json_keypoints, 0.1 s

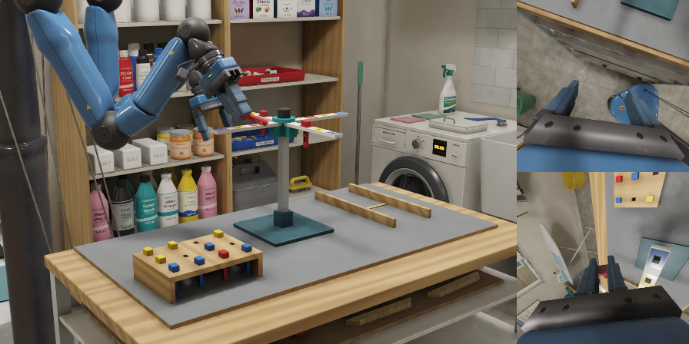R 579 -293 345, 55 -31 -78, -62 47 -63, 19. L 422 196 197, 36 -16 -92, -60 -80 -9, 84. Base. Camera 843 -1802 612, -14 96 -26, 99 15 0
{"right": {"points": [513.7, -255.3, 438.4, 591.5, -301.9, 357.5, 567.4, -283.5, 333.1]}, "left": {"points": [379.0, 215.6, 307.2, 390.6, 154.7, 192.0, 453.0, 237.9, 201.6]}, "base": [0.0, 0.0, 0.000]}

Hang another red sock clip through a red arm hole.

{"right": {"points": [517.9, -223.1, 451.3, 595.8, -273.4, 373.8, 574.3, -269.3, 354.9]}, "left": {"points": [379.0, 215.7, 307.2, 390.7, 154.7, 192.0, 453.0, 237.9, 201.6]}, "base": [0.0, 0.3, 0.000]}
